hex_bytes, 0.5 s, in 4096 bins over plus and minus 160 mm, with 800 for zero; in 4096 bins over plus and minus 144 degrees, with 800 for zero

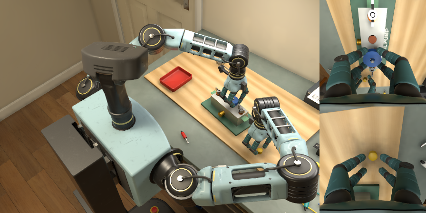R 280 999 662, 0 100 0, -83 0 -56, 30, tips 19 -23 131, 19 23 131, -19 22 131, -19 -23 131. L 212 923 832, 0 100 0, 83 0 56, 17, tips 19 15 131, 19 -18 131, -19 -18 131, -19 16 131. Base. Camera 1033, -7 75 66, 100 9 0

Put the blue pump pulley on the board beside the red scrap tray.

6716C244B800800800BB780080080080080080080080080080080080083E7E2625800800800FA18008008008007DE8108007E7803800828804800800800
